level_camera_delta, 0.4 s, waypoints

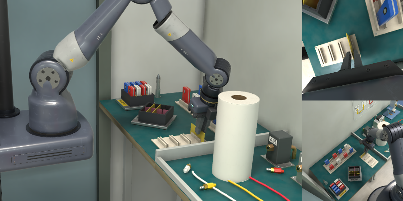R 181 630 1481, -13 94 30, 92 0 39, 11. Base. Camera 677, 1 34 94, 100 -3 0

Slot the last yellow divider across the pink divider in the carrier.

R499507501500500500500 B500500500
